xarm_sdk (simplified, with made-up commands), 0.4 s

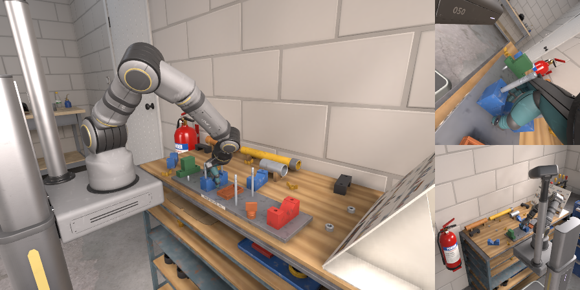R 360 -118 45, 10 3 -100, 14 99 4, 41, tips 13 12 104, 17 65 105, 4 65 106. Base. Camera -130 -712 411, 63 72 -28, 75 -66 -4
arm.set_servo_cartesian([359.9, -117.5, 44.6, 177.5, 5.2, 171.6])
arm.set_gripper_position(428)
arm.move_thumb(13.0, 11.7, 104.4)
arm.move_index(17.5, 64.6, 105.4)
arm.move_middle(3.9, 65.1, 105.6)
base.move(0.0, 0.0, 0.0)

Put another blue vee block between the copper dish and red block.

arm.set_servo_cartesian([360.5, -116.9, 119.9, 177.5, 5.2, 172.1])
arm.set_gripper_position(414)
arm.move_thumb(13.0, 13.7, 104.4)
arm.move_index(17.4, 64.8, 105.4)
arm.move_middle(3.8, 65.1, 105.6)
